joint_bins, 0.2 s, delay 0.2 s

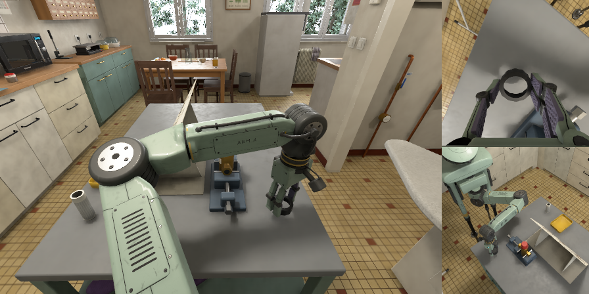R joints -44 104 76 115 -108 -96 -112, 636 -112 55, 0 0 -100, -64 77 0, 57. Torso joints 578. Base. Camera 244 11 487, 83 11 -55, 13 -99 0

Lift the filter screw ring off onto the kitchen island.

128 127 129 129 129 129 128 98 128 128 128 128
